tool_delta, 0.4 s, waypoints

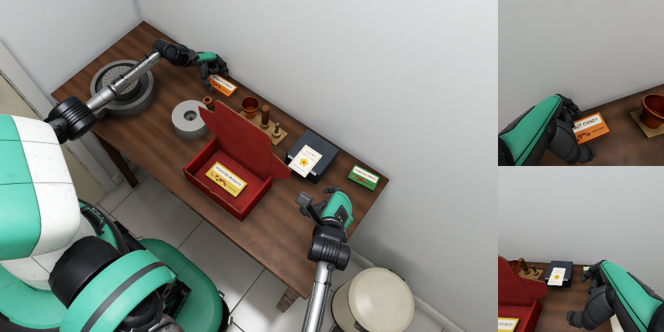R 159 838 321, -32 83 46, 80 -1 60, 39, tips 15 10 124, 15 84 125, 7 43 74, -10 40 66, -22 39 60. L -102 1020 822, 37 88 -29, -61 0 -79, 42, tips 15 -7 124, 15 -86 125, 6 -44 74, -10 -40 66, -21 -39 59. Base. Camera 1882, 0 90 44, 100 0 0

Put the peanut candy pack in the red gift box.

R500500500t500500500i500500500m500500501r500500501l501500500 L485494527501500500500t500500500i500500500m500500500r500500500l500500499 B500500500
